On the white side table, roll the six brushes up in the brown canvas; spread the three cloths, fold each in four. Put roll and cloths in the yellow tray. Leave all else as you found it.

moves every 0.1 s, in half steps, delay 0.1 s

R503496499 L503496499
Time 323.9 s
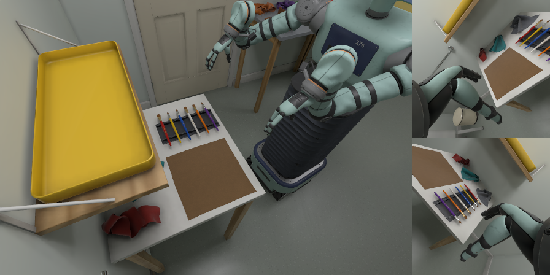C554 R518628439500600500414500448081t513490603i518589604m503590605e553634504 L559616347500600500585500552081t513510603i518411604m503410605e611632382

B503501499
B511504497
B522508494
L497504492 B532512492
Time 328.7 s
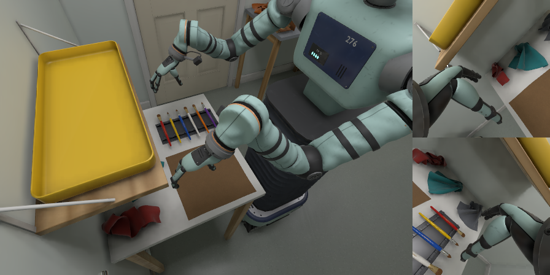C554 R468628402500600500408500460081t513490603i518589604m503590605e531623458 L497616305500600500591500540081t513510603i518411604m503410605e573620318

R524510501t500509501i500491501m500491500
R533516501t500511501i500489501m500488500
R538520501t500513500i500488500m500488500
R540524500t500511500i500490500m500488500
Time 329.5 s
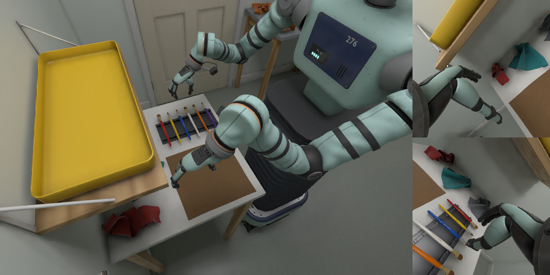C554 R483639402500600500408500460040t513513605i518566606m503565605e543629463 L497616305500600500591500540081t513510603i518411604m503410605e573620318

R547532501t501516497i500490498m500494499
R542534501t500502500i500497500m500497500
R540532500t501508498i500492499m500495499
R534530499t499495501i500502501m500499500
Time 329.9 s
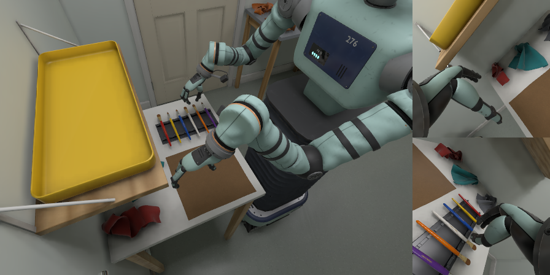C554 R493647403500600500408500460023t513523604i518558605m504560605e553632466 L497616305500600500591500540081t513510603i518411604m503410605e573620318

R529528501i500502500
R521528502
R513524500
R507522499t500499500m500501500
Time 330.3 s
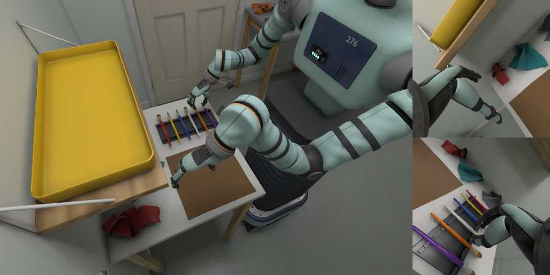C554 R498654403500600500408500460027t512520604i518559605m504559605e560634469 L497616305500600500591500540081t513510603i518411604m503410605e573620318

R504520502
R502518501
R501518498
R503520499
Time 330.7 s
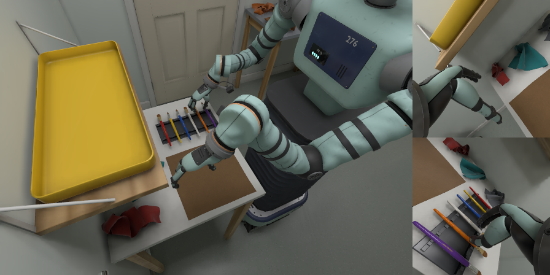C554 R498659403500600500408500460028t512519604i518560605m503560605e562634470 L497616305500600500591500540081t513510603i518411604m503410605e573620318

R503518499
R502514501
R502512501
R503508499
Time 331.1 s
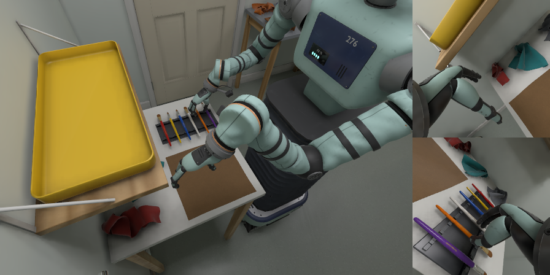C554 R498663403500600500408500460028t512519604i518560605m503560605e563634470 L497616305500600500591500540081t513510603i518411604m503410605e573620318

R503504499
R503502499
hold
hold
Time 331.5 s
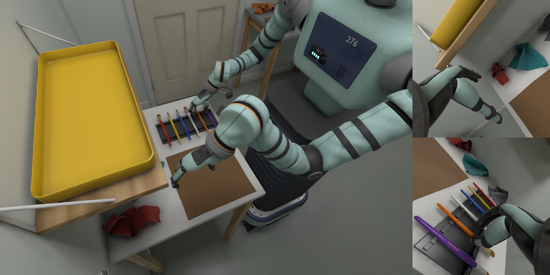C554 R498665403500600500408500460028t512519604i518560605m503560605e564634471 L497616305500600500591500540081t513510603i518411604m503410605e573620318

hold
hold
hold
R503494499
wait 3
R502502501
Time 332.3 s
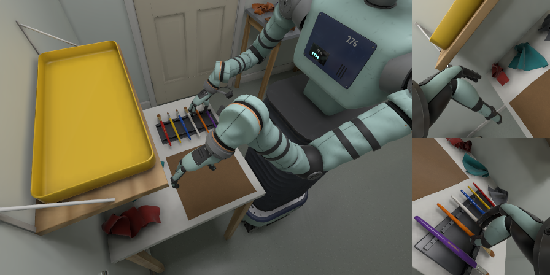C554 R498665403500600500408500460028t512519604i518560605m503560605e564634470 L497616305500600500591500540081t513510603i518411604m503410605e573620318

R500508500
R500512500
R501514498499498502500
R503514499
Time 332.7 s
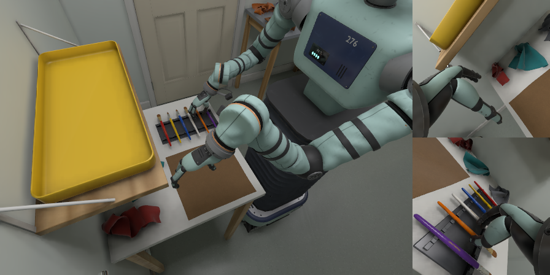C554 R498667403500600500409500459028t512519604i518560605m503560605e564634471 L497616305500600500591500540081t513510603i518411604m503410605e573620318

R502512501
R500510500
R503506499
R503500499
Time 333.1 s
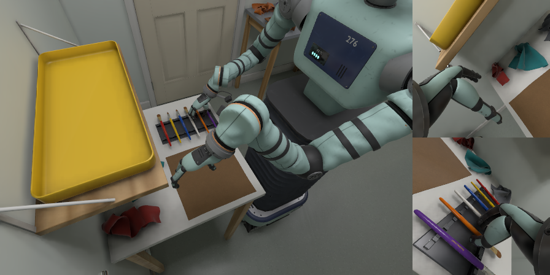C554 R498670403500600500409500459028t512519604i518560605m503560605e564634471 L497616305500600500591500540081t513510603i518411604m503410605e573620318

Rm500500501
Rt500503500i500498500m500498501
Rt500505500i500496500m500496500
Ri500496500m500495500
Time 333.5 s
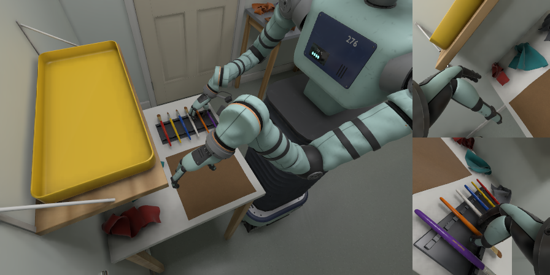C554 R498670403500600500409499459026t512520604i518559605m503558605e565634471 L497616305500600500591500540081t513510603i518411604m503410605e573620318

Rt500504500i500496500m500495500
Rt500504500i500496500m500495500
Rt500504500i500496500m500495500
Rt500504500i500496500m500495500
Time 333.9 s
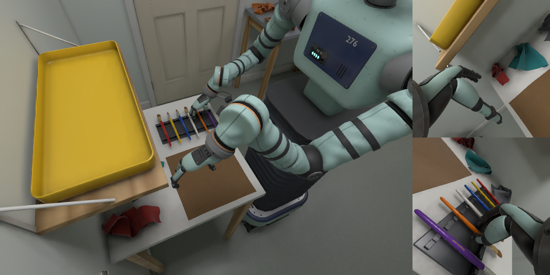C554 R498671403500600500409500459015t513525604i518554605m504552605e565634471 L497616305500600500591500540081t513510603i518411604m503410605e573620318

Rt500504500i500495500m500495500
Rt500504500i500495500m500495500
Rt500501500i500495500m500499500
Rt500499500i500495500
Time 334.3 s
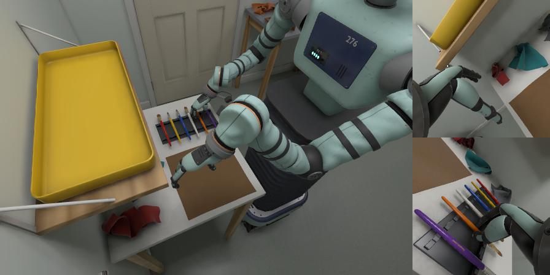C554 R498670403500600500409500459007t513528605i518549605m503548606e565634471 L497616305500600500591500540081t513510603i518411604m503410605e573620318

Rt500504499i500499499m500497499
Rt501509497i500497498m500496498
Rt501514496i499496498m500495498
Ri499494498
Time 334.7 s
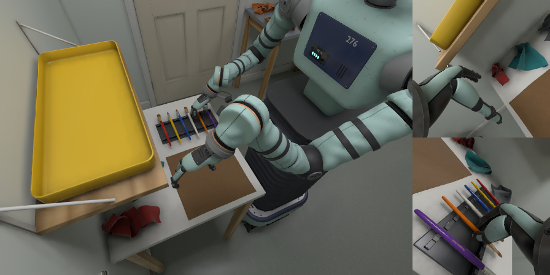C554 R498671403500600500409500459006t513529605i518548605m503547606e565634471 L497616305500600500591500540081t513510603i518411604m503410605e573620318

hold
hold
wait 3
R503492499
R503484499
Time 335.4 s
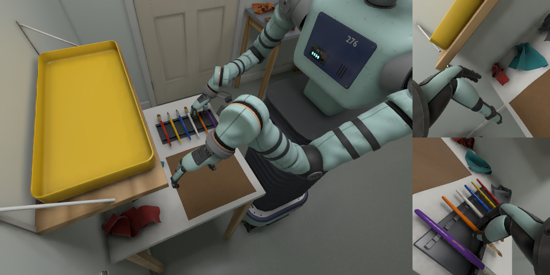C554 R498670403500600500409500459005t513530605i517548605m503547606e565634471 L497616305500600500591500540081t513510603i518411604m503410605e573620318

R503476499
R503472499
R502470496
R502472496
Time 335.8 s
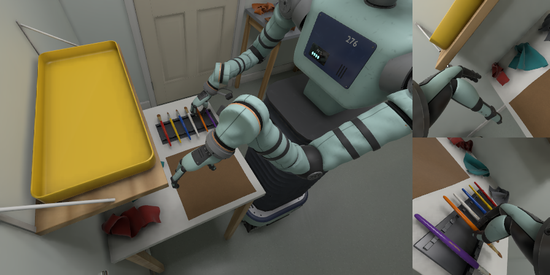C554 R498666403500600500409500459005t513530604i517548605m503547606e564634471 L497616305500600500591500540081t513510603i518411604m503410605e573620318

R504476497502502501500
R504480496
R508484488
R513488479
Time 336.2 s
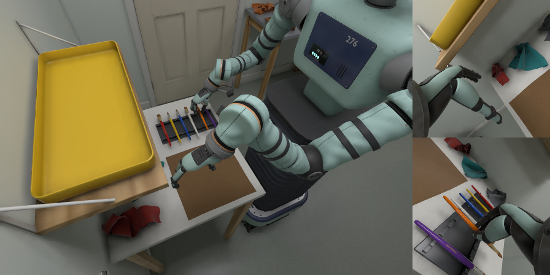C554 R499661402499600500409500460005t513530604i517548605m503547606e563634469 L497616305500600500591500540081t513510603i518411604m503410605e573620318

R517490466
R523492453
R529492443 L503498499
R533492438
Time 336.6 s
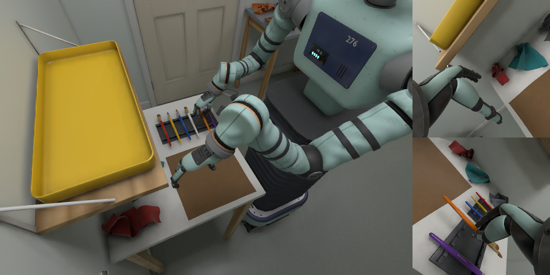C554 R503660393499600500408500460005t513530604i517548605m503547606e564637463 L497616305500600500591500540081t513510603i518411604m503410605e573620318

R535492435e504510446
R535494435e503508445
R533496438e497506452
R531496442498498499500e479500465
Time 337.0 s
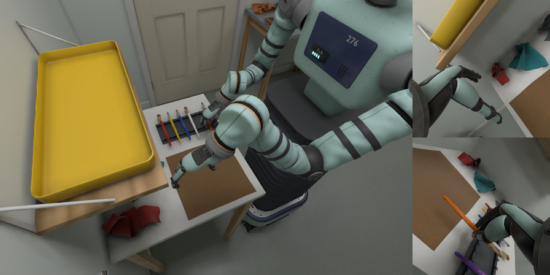C554 R510659379499600501408500460005t513530604i517548605m503547606e565640451 L497616305500600500591500540081t513510603i518411604m503410605e574620318

R529498445e465494476
R528500445e470494471
R528504445e472494466
R530506444e465492467
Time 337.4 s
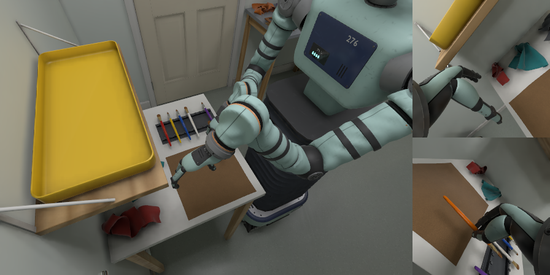C554 R516660366500600500409500459005t513530604i517548605m503547606e560639444 L497616305500600500591500540081t513510603i518411604m503410605e574620318

R529508445e468490466
R529510447t500511496e485494459
R526510453e498496459
R522512460e502498465
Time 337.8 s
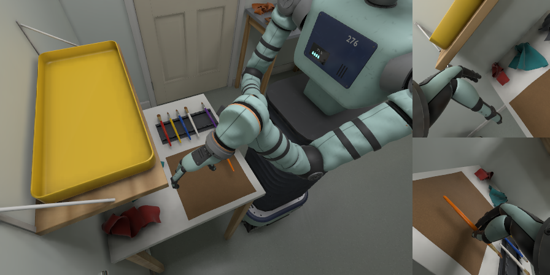C554 R522662354500600501409500459005t513530604i517548605m503547606e555638436 L497616305500600500591500540081t513510603i518411604m503410605e574620318

R517512470e502498474
R513510479e500498482
R508510488e498498490
R504512496e497498496
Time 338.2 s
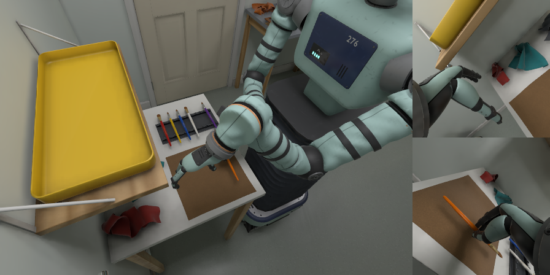C554 R525665348500600500409500459005t512530604i517548605m503547606e556637430 L497616305500600500591500540081t513510603i518411604m503410605e574620318

R504514497e496498500
R504516497e494498499
R503516499
R503514499
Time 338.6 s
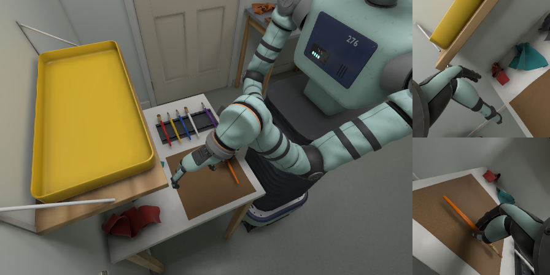C554 R525669347500600500409500459005t512530604i517548605m503547606e555637430 L497616305500600500591500540081t513510603i518411604m503410605e574620318

R503514499
R503512499
R500508500
R500506500
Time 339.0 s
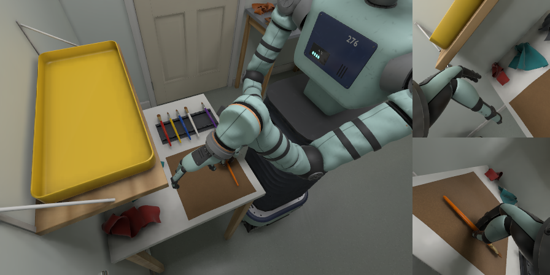C554 R526673346500600500409500459005t512530604i517548605m503547606e555637430 L497616305500600500591500540081t513510603i518411604m503410605e574620318

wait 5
R501498503
hold
hold
Rt501511497
Rt501507498i500497499m500498499
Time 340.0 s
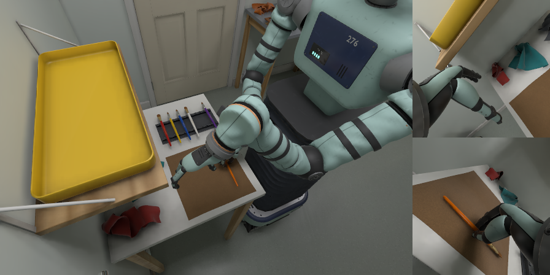C554 R526674346500600500409500459005t512530604i517548605m503547606e555637430 L497616305500600500591500540081t513510603i518411604m503410605e574620318

Rt500499499i501503499m500504499
Rt500494500i501508500m500508500
Rt500493500i500508500m500509500
Rt500493500
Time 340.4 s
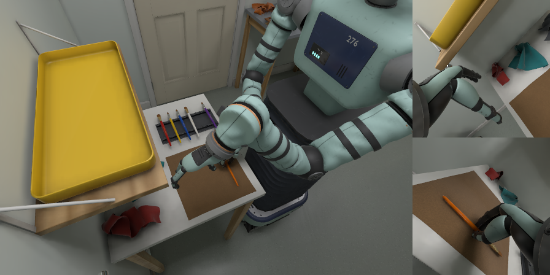C554 R526674346500600500409500459010t513528604i518551605m503551605e555637430 L497616305500600500591500540081t513510603i518411604m503410605e574620318

Rt500497500m500503500
hold
hold
hold
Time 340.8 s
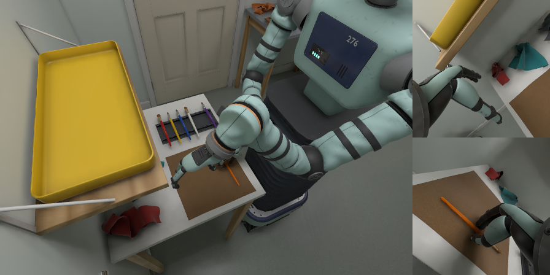C554 R526674346500600500409500459022t513522604i517557605m503557605e555637430 L497616305500600500591500540081t513510603i518411604m503410605e574620318

R502488501500502500500i500499500
R501480503
R501474503
R502470501
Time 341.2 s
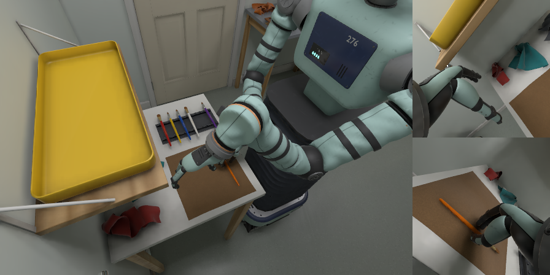C554 R525672347500600500408500460021t513522604i517556605m503557605e555637430 L497616305500600500591500540081t513510603i518411604m503410605e574620318

R500468500
R499466502e496498494
R498470504
R497476505
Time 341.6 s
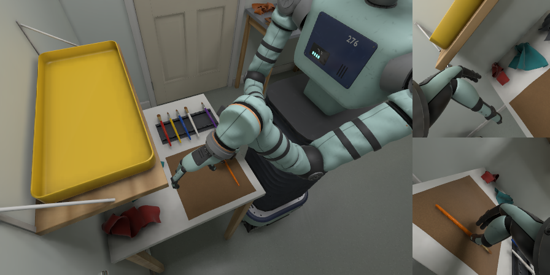C554 R525665347500600500408500460021t513522604i517556605m503557605e556637429 L497616305500600500591500540081t513510603i518411604m503410605e574620318

R489480508
R479482514
R466484523
R453486532e462490528
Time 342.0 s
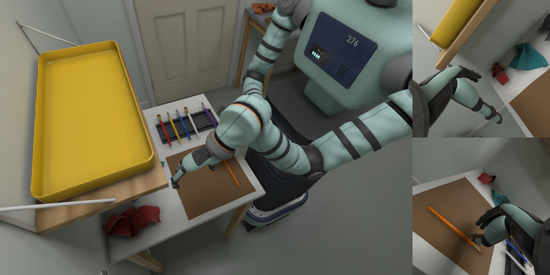C554 R522661348500600500409500460021t513522604i517556605m503557605e555637429 L497616305500600500591500540081t513510603i518411604m503410605e574620318

R442488540e451484536
R433486545e454484538
R428488547e459484538
R428490547e460482536
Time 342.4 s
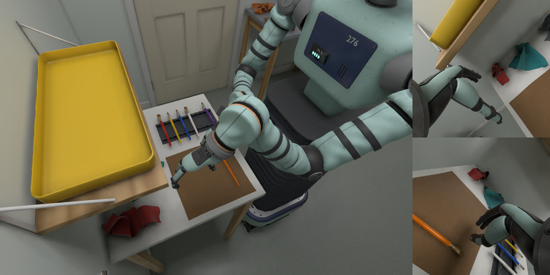C554 R509659357500600500408500460021t513522604i517556605m503557605e546635437 L497616305500600500591500540081t513510603i518411604m503410605e574620318

R431492544e462478535
R435494541e466478532
R436496539e467476530
R436500539
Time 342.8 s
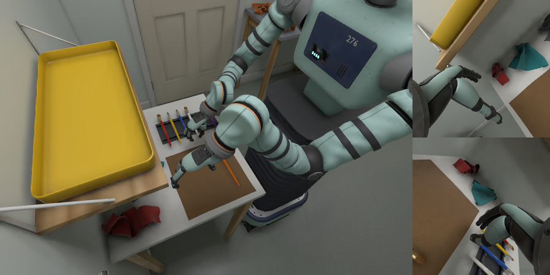C554 R494658366500600500408500460021t513522604i517556605m503557605e538630445 L497616305500600500591500540081t513510603i518411604m503410605e574620318

R433500540
R430502541
R429504543
R433506540
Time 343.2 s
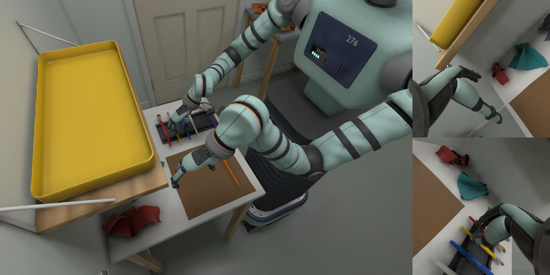C554 R478659375500600500409500460021t513522604i517556605m503557605e532625451 L497616305500600500591500540081t513510603i518411604m503410605e574620318

R440508535
R449508530
R463508524
R477508515
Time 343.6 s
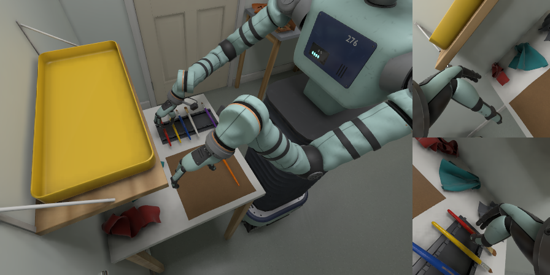C554 R464661383500600500409500460021t513522604i517556605m503557605e527620454 L497616305500600500591500540081t513510603i518411604m503410605e574620318

R489510508
R500514504
R503518504
R501520503
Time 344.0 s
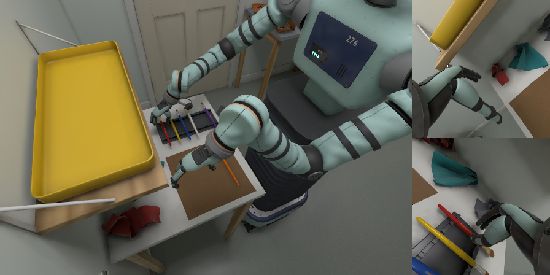C554 R461664386500600500408500460021t513522604i517556605m503557605e527620455 L497616305500600500591500540081t513510603i518411604m503410605e574620318

R501520503
R502518501
R502512501
R503506499
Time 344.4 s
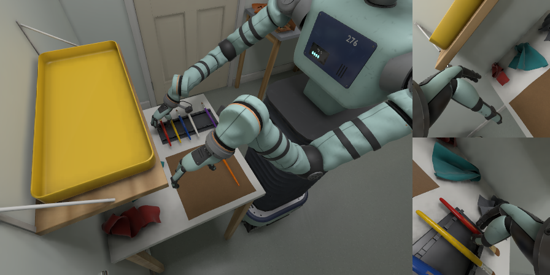C554 R460669386500600500408500460021t513522604i517556605m503557605e528621454 L497616305500600500591500540081t513510603i518411604m503410605e574620318

hold
R503498499
Rt500502500i500497500m500497500
Rt500504500i500495500m500495500
Rt500504500m500495500
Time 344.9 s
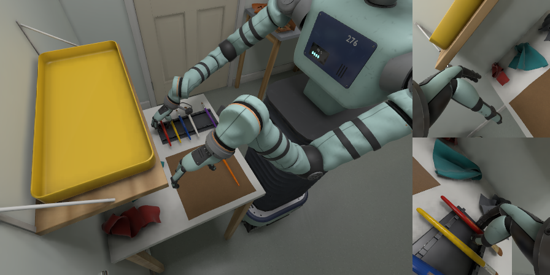C554 R460671386500600500408500460020t513523604i517555605m503556605e528621454 L497616305500600500591500540081t513510603i518411604m503410605e574620318

Rt500504500i500495500m500495500
Rt500504500i500495500m500495500
Rt500504500i500495500m500495500
Rt500499500i500497500m500494500
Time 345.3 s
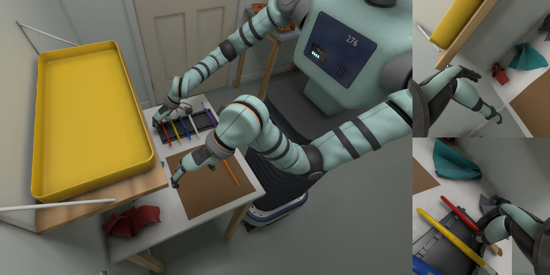C554 R460671386500600500408500460010t513527604i517550606m503550606e528621454 L497616305500600500591500540081t513510603i518411604m503410605e574620318

Rt500503499i500498499m500499499
Rt501508498i500496498m501499499
Rt501513496i500494497m501499498
Rm500497498
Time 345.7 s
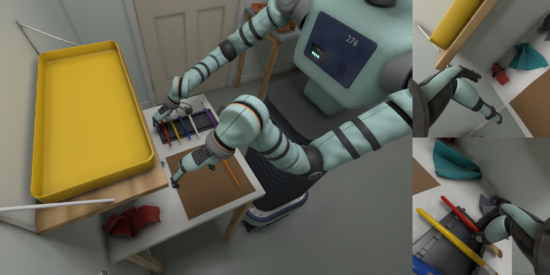C554 R460671386500600500408500460008t513527605i517548605m503548605e528621454 L497616305500600500591500540081t513510603i518411604m503410605e574620318

Ri500493498m500496498
hold
hold
Ri499492497
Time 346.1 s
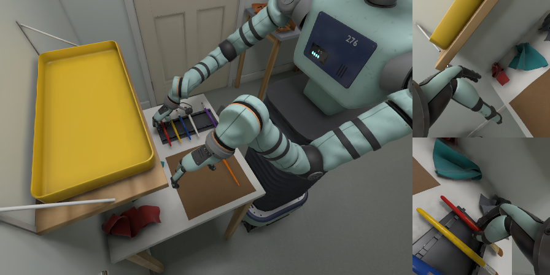C554 R460671386500600500408500460007t513529604i518548605m503548605e528621454 L497616305500600500591500540081t513510603i518411604m503410605e574620318

hold
R503494499
hold
R503496499
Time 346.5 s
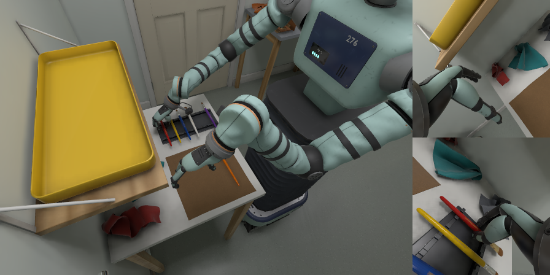C554 R460671386500600500408500460007t513528604i518547605m503548605e528621454 L497616305500600500591500540081t513510603i518411604m503410605e574620318

hold
hold
R503490499
R503482499
R503474499
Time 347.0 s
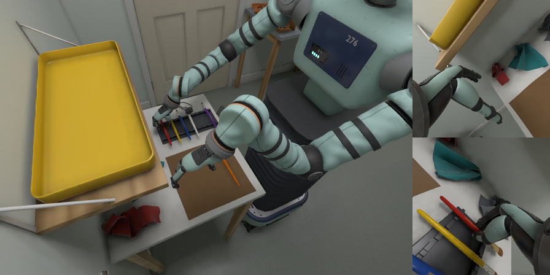C554 R461669386500600500408500460007t513528604i518547605m503548605e528621454 L497616305500600500591500540081t513510603i518411604m503410605e574620318

R503470499
R504470497
R504472497
R504474497
